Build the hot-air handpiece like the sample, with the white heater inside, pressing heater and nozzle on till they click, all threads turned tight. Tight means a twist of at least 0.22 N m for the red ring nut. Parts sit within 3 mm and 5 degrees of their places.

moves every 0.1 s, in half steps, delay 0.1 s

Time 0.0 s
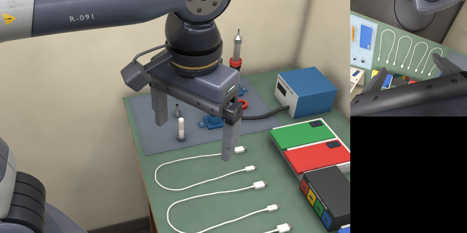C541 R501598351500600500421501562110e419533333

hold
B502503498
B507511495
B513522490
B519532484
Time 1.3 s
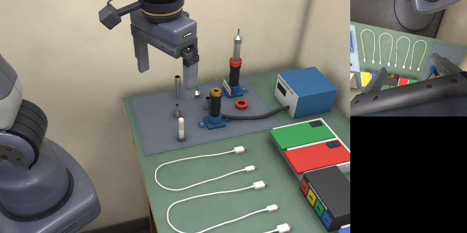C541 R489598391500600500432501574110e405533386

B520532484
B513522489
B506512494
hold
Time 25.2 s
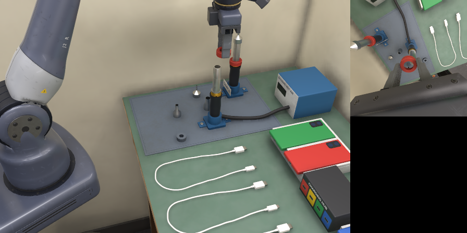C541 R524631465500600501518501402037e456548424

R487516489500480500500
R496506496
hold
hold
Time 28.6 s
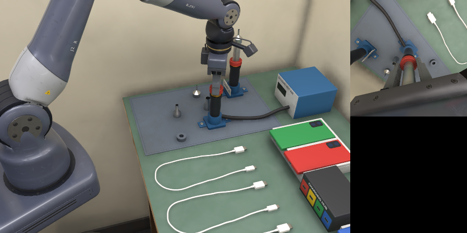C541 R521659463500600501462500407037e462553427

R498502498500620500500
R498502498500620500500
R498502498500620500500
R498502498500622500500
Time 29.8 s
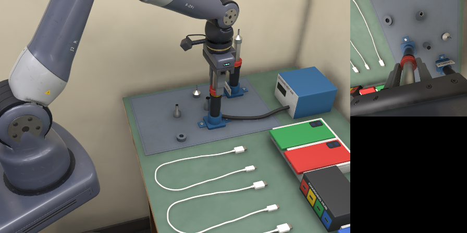C541 R522659463501600500493500600037e462553427

R498502498498620500500
R498502498500622500500
R498502498498620500500
R498502498498620500500
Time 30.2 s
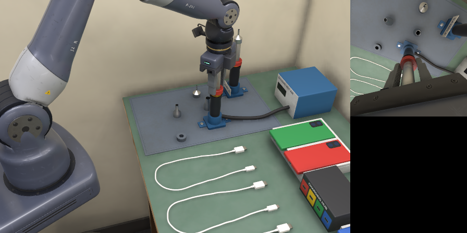C541 R522659463500600499573500568037e462553427

R498502498500622500500
R498502498500620500500
R498502498500618500500
R498502498500620500500
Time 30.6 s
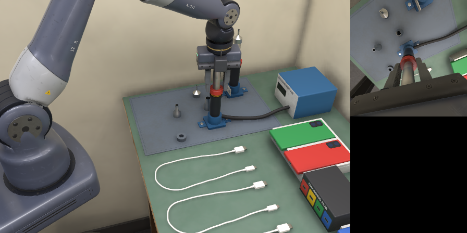C541 R522659463500600499599500486037e463553427

R498502498500614500500
R498502498500572500500
R498502498500528500500
hold
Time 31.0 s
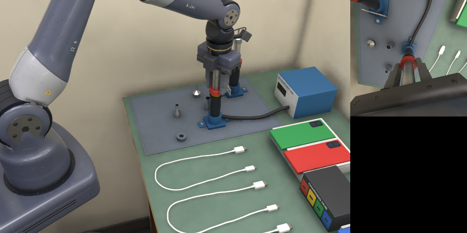C541 R522659463500600500570500429037e463553427

hold
R500498498
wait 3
R500498498500500500510
R500498498500500500509
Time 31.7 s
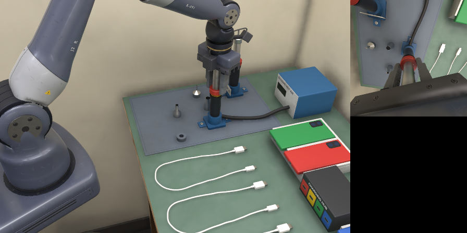C541 R522659463500600500569500428037e463553427

hold
hold
R498500500500496500500
R498500498500460500500
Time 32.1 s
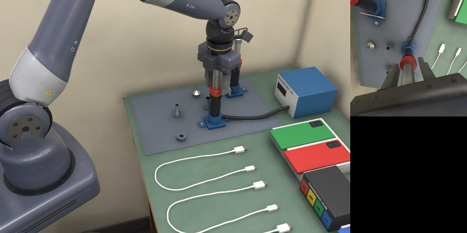C541 R522659463500600500570500428046e463553427

R498500498500412500500
R498498498500386500500
R498498498500382500500
R500498498500382500500
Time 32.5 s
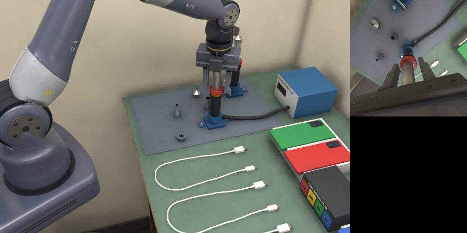C541 R521659463500600499599500485046e463553427

R500498498502380502500
R498498500502382502500
R498498498502380500500
R498496498500382500500
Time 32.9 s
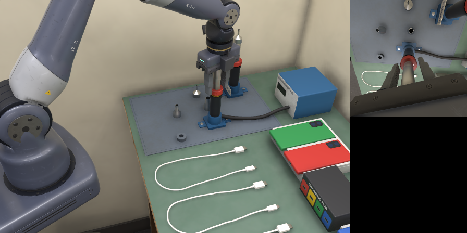C541 R521659463500600500573500568046e463553427

R500498498500380500500
R500498500500380500500
R500500498500382500500
R498498498500380500500
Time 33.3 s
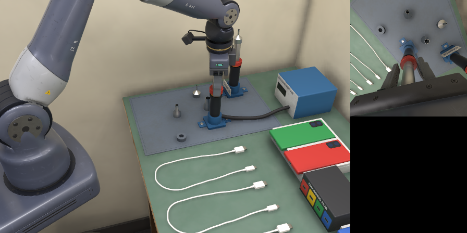C541 R522659463500600499493501600046e462553427

R498498498500380502500
R498498500500380502500
R500500498500382500500
R500500498502382500500
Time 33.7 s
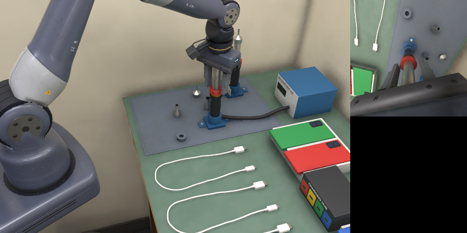C541 R521659463500600499417500556046e462553427

R498498498502382500500
R498498498500382500500
R500498498500380500500
R500500500500382500500
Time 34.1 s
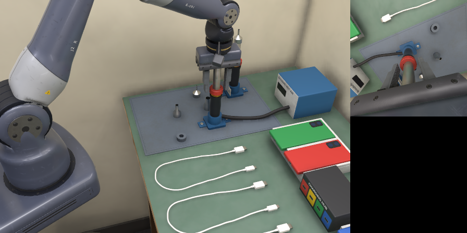C541 R521659463500600500404500471046e462553427

R498500498500382500500
R498498498500382500500
R500498498500382500500
R500498500500382500500
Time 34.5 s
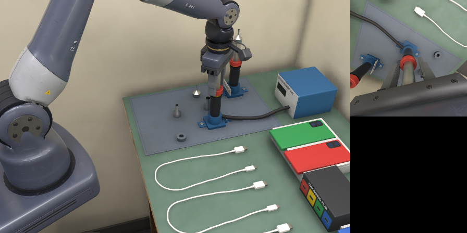C541 R521659463500600499463499407046e462553427

R498500500502384500460
R498498498502420500460
R500498496500468500460
R500498498
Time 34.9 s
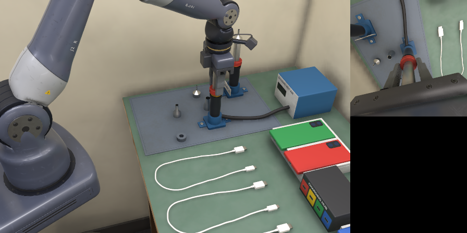C541 R521659463500600500530500405038e462553427

R500498498500504500500
R500498498500542500500
R500498498500588500500
R500498498500612500500
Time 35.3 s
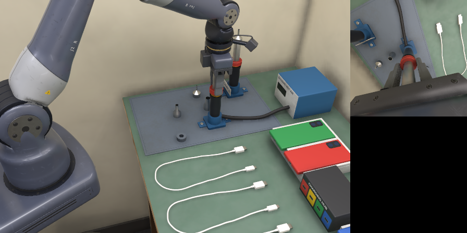C541 R521659463500600500499500400037e462553427

R500498498500618500500
R500498498500620500500
R500498498498620500500
R500498498498620500500
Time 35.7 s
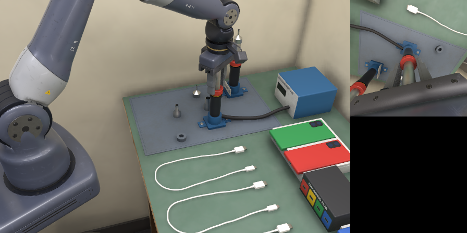C541 R521659463500600500422500438037e462553427

R500498496500620500500
R500498496500618500500
R498498496498620500500
R498498496498618500500
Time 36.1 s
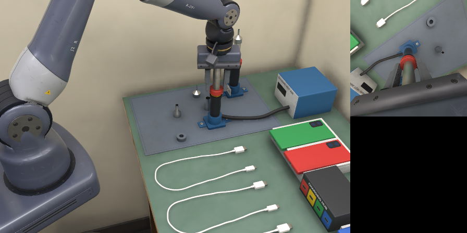C541 R522659463500600500401500512037e462553427

R498498496498618500500
R498498496498618500500
R498498496498618500500
R498498496500618500500
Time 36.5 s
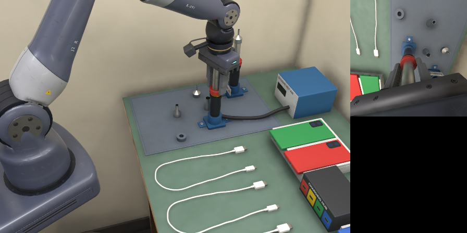C541 R522659463500600500457500590037e463553427

R498498496500618500500
R498498498498620500500
R496498498498618500500
R496498498498620500500
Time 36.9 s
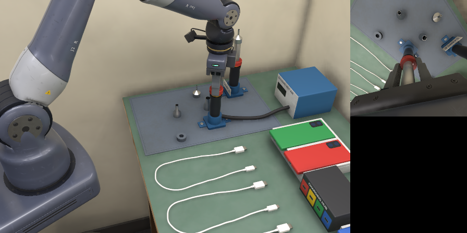C541 R522660463500600500533500595037e463553427

R498498498498620500500
R498498498500618500500
R498498498500618500500
R498498500500618500500
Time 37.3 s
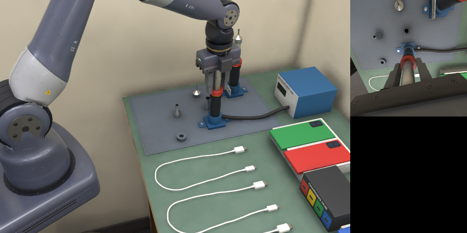C541 R522660463501600500597500522037e462553427

R498498500500618500500
R498498500500620500500
R498498500500616500500
R500498500500578500500
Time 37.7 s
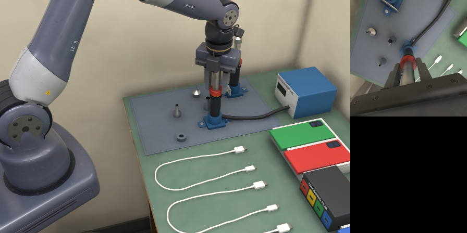C541 R521660463501600500579499439037e462553427

R500498500500534500500
hold
hold
R500498500500498500510
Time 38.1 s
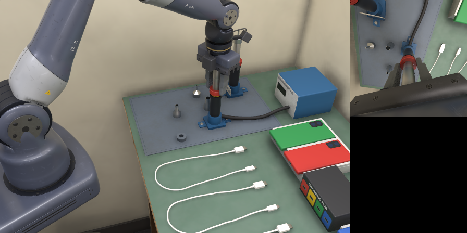C541 R521660463500600499569499428037e462553427

R500498500500498500509
hold
hold
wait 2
R498500498500496500500
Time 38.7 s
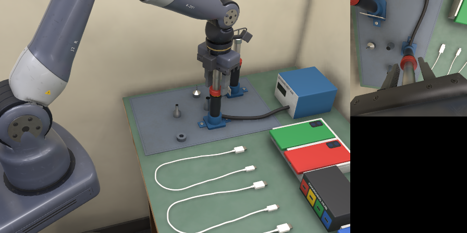C541 R522660463500600500570499428046e462553427

R498500496500460500500
R498498498500412500500
R500498498500388500500
R500498498500384502500
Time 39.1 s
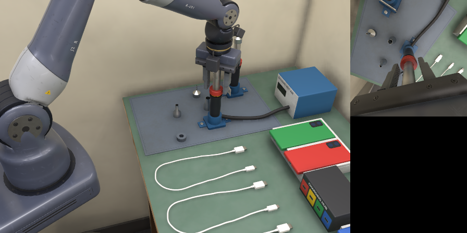C541 R521660463501600499597499475046e462553427

R500498498500382502500
R498498498502380500500
R498500498502380500500
R498500498500380500500
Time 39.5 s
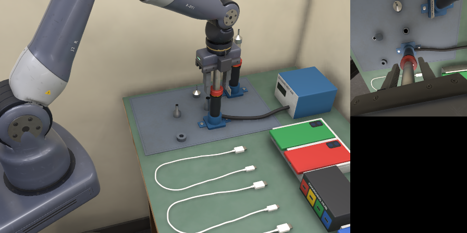C541 R521659463500600500586500551046e462553427

R500498500500382500500
R500498500500382500500
R500498498500382500500
R498500498500382502500
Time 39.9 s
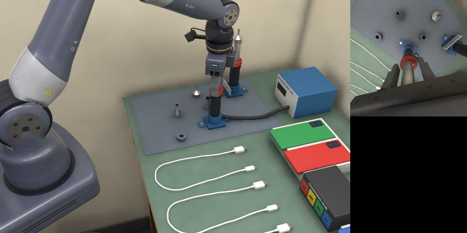C541 R522660463501600500504500600046e462553427

R498498498500380502500
R500498498500380500500
R500498498500380500500
R498500498500382500500
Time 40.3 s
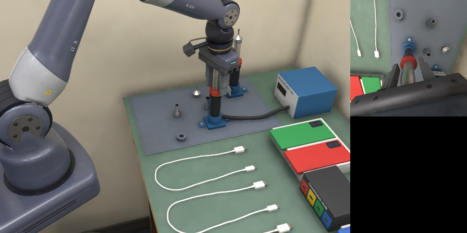C541 R522659463500600499432501573046e463553427

R498500498502382500500
R498498498502380500500
R500498498500382500500
R500498500500382500500
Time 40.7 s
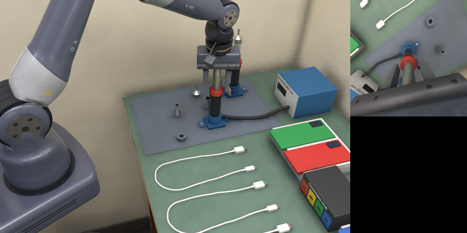C541 R521660463500600500402500482046e462553427

R498498500500382500500
R498500498500382500500
R500500498500380500500
R500498498500380500500
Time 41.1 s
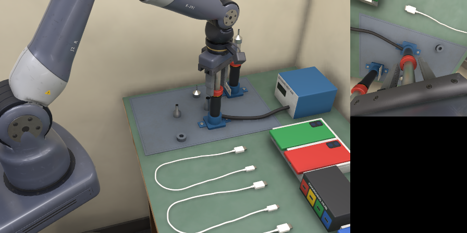C541 R522660463500600500452500412046e463553427

R498498498500380500500
R498498498500386500460
R500498498500422500460
R500498498500466500460
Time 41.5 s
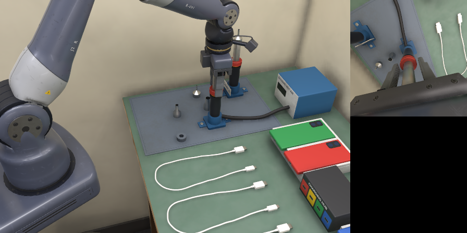C541 R521660463500600499524499403042e462553427

R498500498500494500462
R498500498502504500500
R498500498500540500500
R498500498500588500500
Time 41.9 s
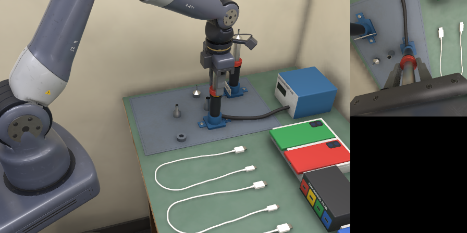C541 R521659463501600499520499402037e462553427

R498500498500614500500
R500500498500618500500
R500500498500620500500
R500500498500618500500
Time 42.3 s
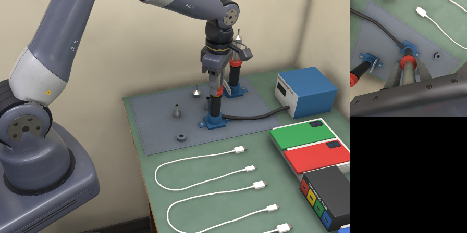C541 R521660463500600500437500422037e463553427

R498500498500618500500
R498500498500620500500
R498500498500620500500
R498500498500618500500
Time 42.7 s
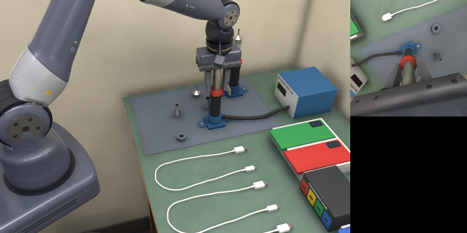C541 R522660463500600500400500500037e463553427

R498500498500620500500
R498500498498618500500
R498500498498618500500
R498500498500618500500
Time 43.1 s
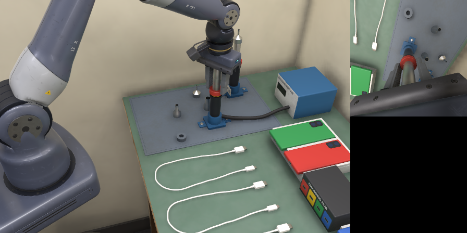C541 R522660463500600500437500578037e463553427

R498500498500620498500
R498500498498618498500
R498500498498620500500
R498500498498618500500
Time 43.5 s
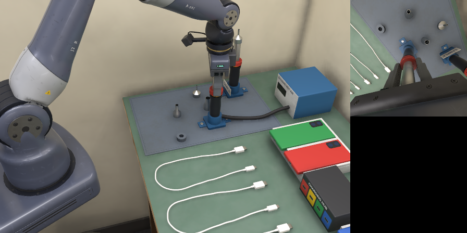C541 R522660463500600500511500599037e463553427

R498500498498620500500
R498500498498618500500
R498500498498618500500
R498500498498618502500
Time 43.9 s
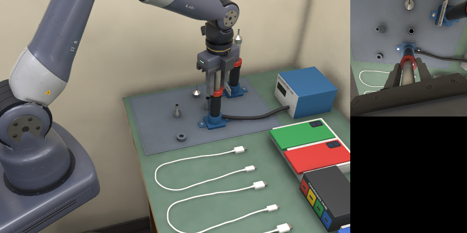C541 R522660463501600500590499543037e462553427

R498500498500618502500
R498500498500618500500
R498500498500618500500
R498500498500616500500
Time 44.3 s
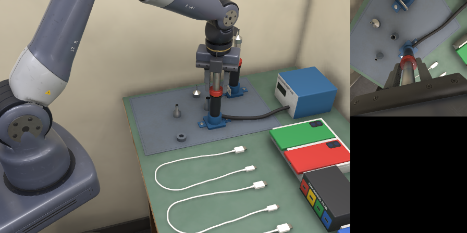C541 R522660463501600500595499468037e462553427

R498500498500578500500
R498500498500532500500
hold
hold
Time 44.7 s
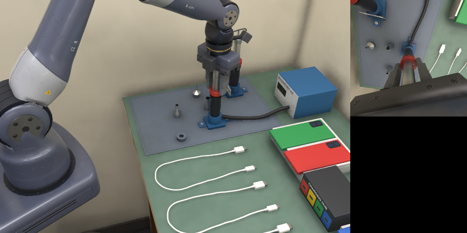C541 R522660463501600500570499428037e462553427

R498500498500500500510
R498500498500500500509
hold
hold
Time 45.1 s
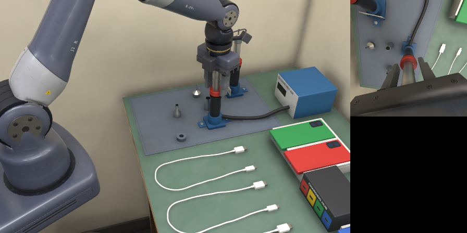C541 R521660463500600500569499428046e463553427

R500498500500496500500
R500498500500464500500
R500498498500422500500
R500498498500398500500
R500498498500394502500
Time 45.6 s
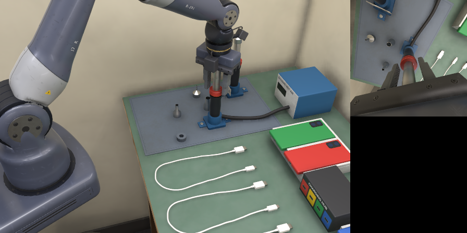C541 R521660463500600499591499459046e463553427

R498498498500392502500
R498500498502392500500
R498498498502392500500
R500498498500394500500
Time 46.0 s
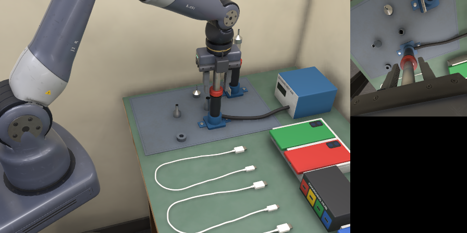C541 R521660463500600500592500538046e463553427

R500498500500394500500
R500500500500394500460
R498500498500430500460
R498498498500472500460
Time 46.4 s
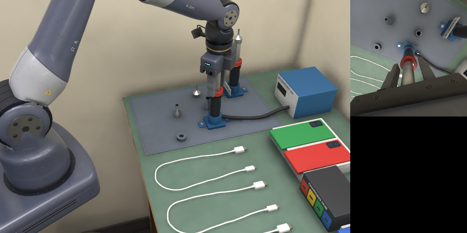C541 R522660463500600499546500589043e463553427

R498498498500494500490
R498498498500504500490
R498498498500536500490
R498498498500574500500
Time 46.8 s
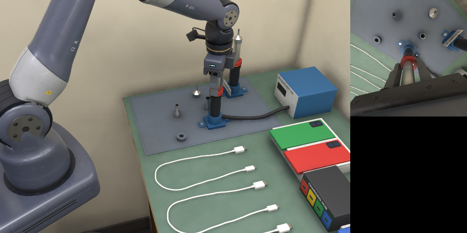C541 R522660463501600499539500592037e463553427

R498498498500596500500
R498498498500600500500
R498498498500586500500
R498498498500566500500
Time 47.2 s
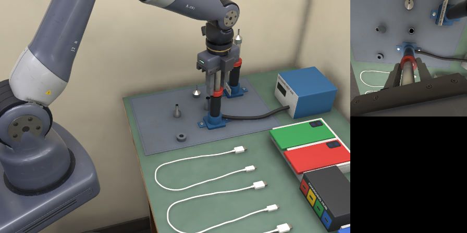C541 R522660463500600499584500554037e463553427

R498498498500556500500
R498498498500552500500
R498498498500542498500
R498498498500526498500
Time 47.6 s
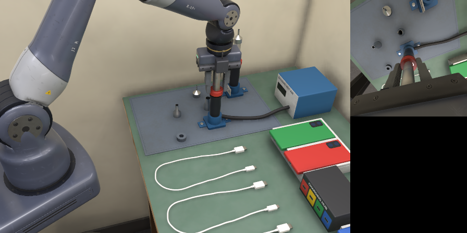C541 R522660463500600499599500511037e463553427

R498498498500518498500
R498498498500518498500
R498498498500518498500
R498498498500516498500
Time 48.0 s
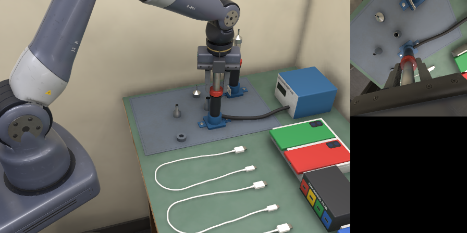C541 R522660463500600499600500493037e463553427

R498498498500516498500
R498498498500516498500
R498498498500518498500
R498498498500518498500
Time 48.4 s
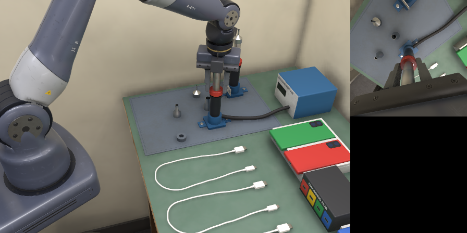C541 R522660463500600500598500480037e463553427

R498498498500516498500
R498498498500516498500
R498498498500518498500
R498498498500500500500
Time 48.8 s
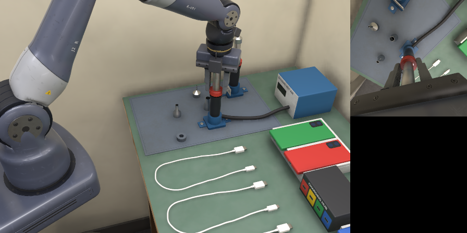C541 R522660463500600500595500468037e463553427

hold
hold
hold
hold
